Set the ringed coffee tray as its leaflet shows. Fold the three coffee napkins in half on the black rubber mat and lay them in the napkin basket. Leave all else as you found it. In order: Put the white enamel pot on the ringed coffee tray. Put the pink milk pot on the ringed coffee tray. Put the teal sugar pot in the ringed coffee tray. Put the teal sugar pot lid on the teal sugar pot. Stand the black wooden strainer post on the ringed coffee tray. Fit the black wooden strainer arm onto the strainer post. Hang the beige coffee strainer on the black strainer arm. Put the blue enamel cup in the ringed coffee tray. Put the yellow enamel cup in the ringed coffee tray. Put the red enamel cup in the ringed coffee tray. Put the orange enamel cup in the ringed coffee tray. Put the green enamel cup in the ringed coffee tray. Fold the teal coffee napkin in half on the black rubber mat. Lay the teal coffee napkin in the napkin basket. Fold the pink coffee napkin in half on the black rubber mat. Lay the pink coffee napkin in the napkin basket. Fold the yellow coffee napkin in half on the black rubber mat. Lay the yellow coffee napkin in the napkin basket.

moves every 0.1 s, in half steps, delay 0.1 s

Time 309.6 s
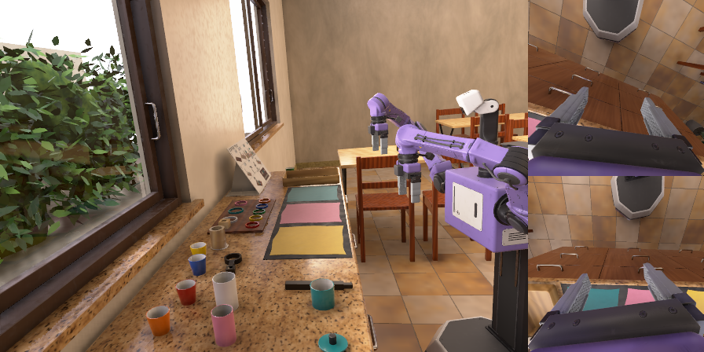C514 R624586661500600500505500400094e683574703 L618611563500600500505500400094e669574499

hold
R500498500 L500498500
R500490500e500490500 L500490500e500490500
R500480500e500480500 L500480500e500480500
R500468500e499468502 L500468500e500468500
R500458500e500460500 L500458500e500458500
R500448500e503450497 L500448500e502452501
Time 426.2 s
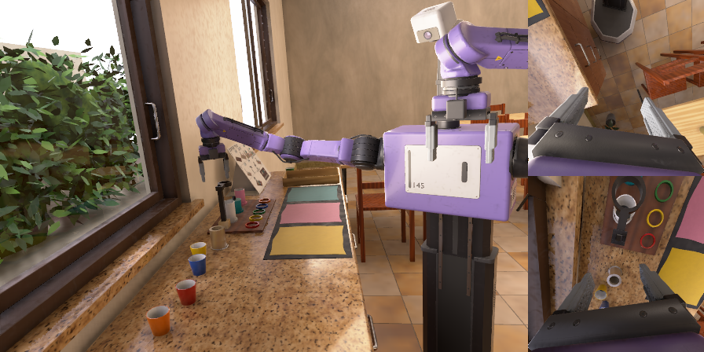C514 R444581586497600506596501529080e521561595 L593549430500600500577500436094e675511423

R499502449502460501500
R498506451503460500500
R498508451502460501500
R498514451502460501500
R499518452503460503500
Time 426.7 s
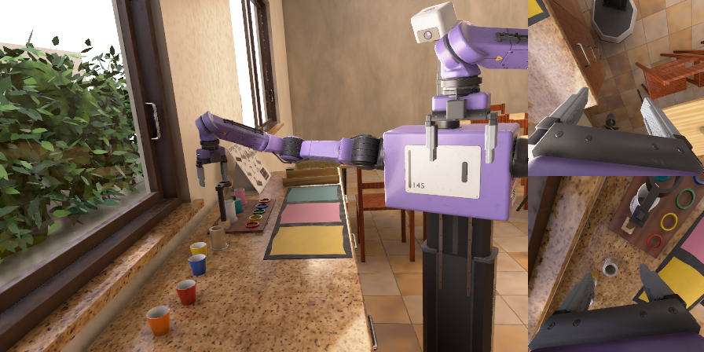C514 R443583574494600507581501558080e520561594 L593549430500600500577500436094e675511423

R499528455503460503500
R497540458503460503500
R497562461503462503500
R496582465503464503500
R496594473500468503500
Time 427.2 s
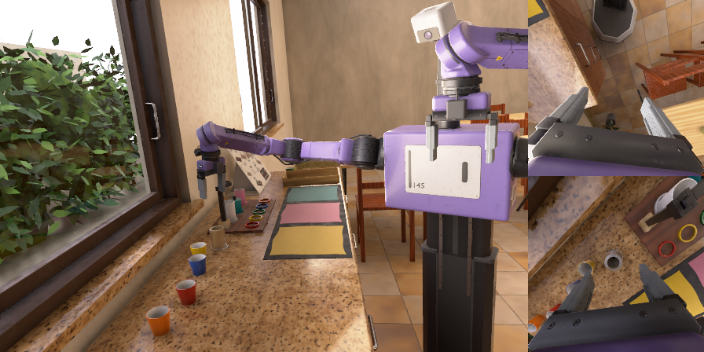C514 R443594565490599508560500580080e521563595 L593549430500600500577500436094e675511423

R497594482500474503500
R498586487500484503500
R500576494
R500560497499498502500
R501548498
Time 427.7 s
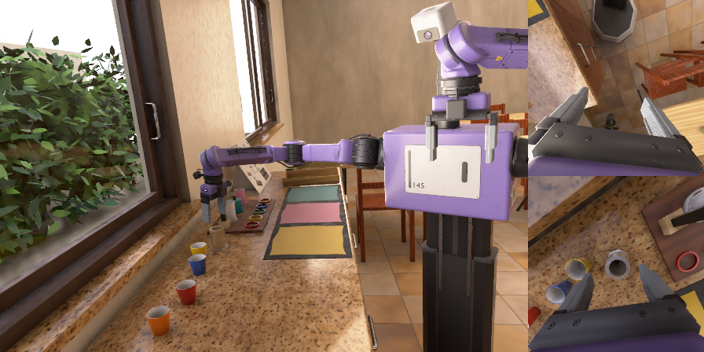C514 R442613562488599507549500587080e523565597 L593549430500600500577500436094e675511423

R500532500
R502520501
R502510501
hold
hold
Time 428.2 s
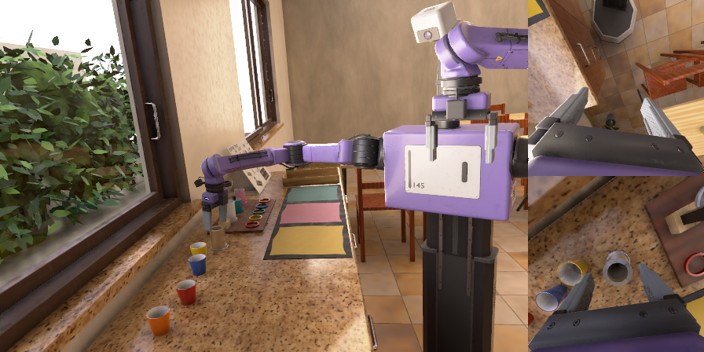C514 R442618562488599507549500587080e523566598 L593549430500600500577500436094e675511423

hold
R500512500
R500522500
R502530501
R502528501
R502520501
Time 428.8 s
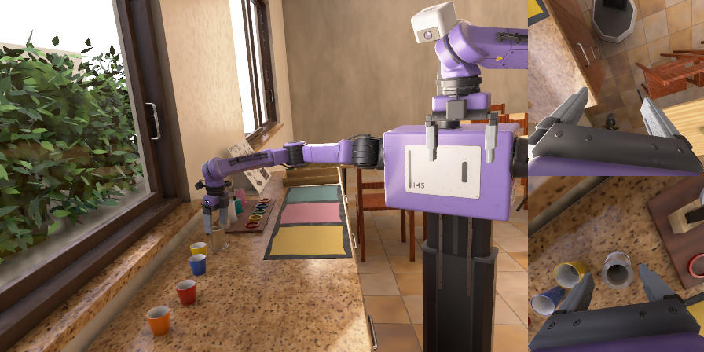C514 R442622562488599507549500587080e523566598 L593549430500600500577500436094e675511423

R502512501
hold
hold
hold
R500500500501500498495
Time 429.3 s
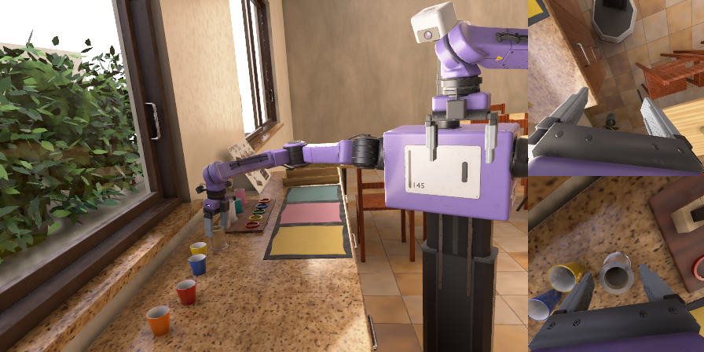C514 R442624562488599507549500587080e523566598 L593549430500600500577500436094e675511423

hold
R500500500500500500495
hold
R500498500500500500495
hold
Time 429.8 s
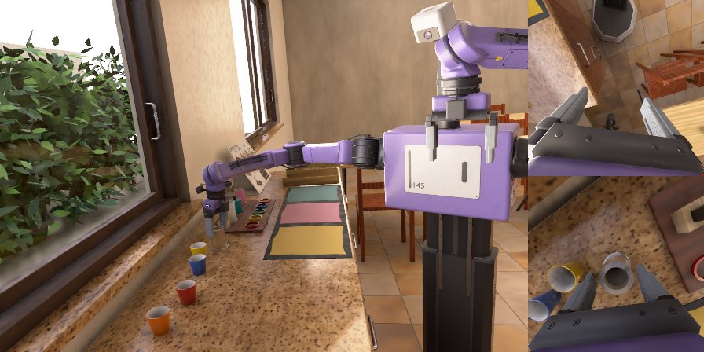C514 R442624562488599507549500587066e523566598 L593549430500600500577500436094e675511423

R501500498500500500495
R501500498
R500500500500500500495
hold
R500500500500500500495
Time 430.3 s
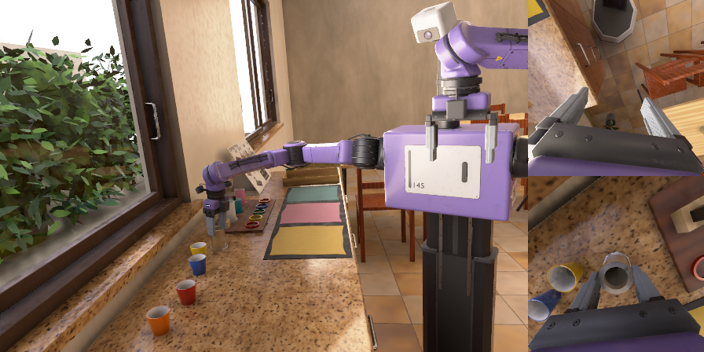C514 R442624562488599507549500587056e523566598 L593549430500600500577500436094e675511423

hold
hold
hold
R500500500500500500495
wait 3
R500496500
R500490500
R501478498
R501468498
